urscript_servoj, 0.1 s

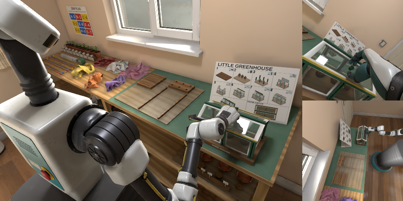R joints 0 23 114 -2 -45 28, 525 -351 939, 54 -8 -84, 82 -16 54, 25, tips 15 27 124, 24 67 125, 6 68 125, -10 41 59, -22 40 53. Torso joints 354. Base. Camera -178 -453 1555, 66 48 -58, 51 -85 -13
servoj([0.0059, 0.4064, 1.9908, -0.0362, -0.7848, 0.4857])
rq_move(188)
set_thumb([0.015, 0.027, 0.124])
set_index([0.024, 0.067, 0.125])
set_middle([0.006, 0.068, 0.125])
set_ring([-0.010, 0.041, 0.059])
set_little([-0.022, 0.040, 0.053])
set_torso([0.354])
set_base([0.000, 0.000, 0.0000])

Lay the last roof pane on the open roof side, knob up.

servoj([0.0011, 0.4121, 1.9995, -0.0360, -0.7893, 0.4913])
rq_move(174)
set_thumb([0.015, 0.022, 0.124])
set_middle([0.007, 0.067, 0.125])
set_ring([-0.010, 0.041, 0.061])
set_little([-0.021, 0.039, 0.056])
set_base([0.000, 0.000, -0.0003])
